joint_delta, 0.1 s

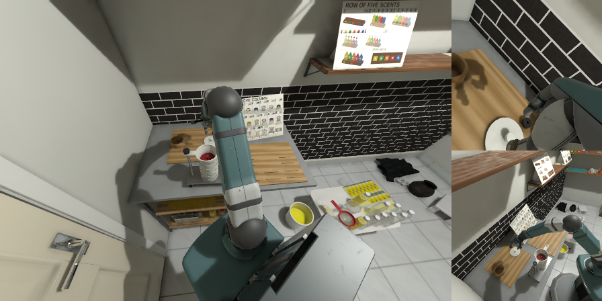R joints 24 38 93 12 2, 654 -245 962, 0 2 -100, 90 -43 -1, 28, tips 15 17 125, 15 76 125, 7 44 74. Torso joints 649. Base. Head -39 49. Camera 1 123 1598, 51 -42 -75, -63 -77 0

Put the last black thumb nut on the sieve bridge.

R519585396516491501t500500500m500500500
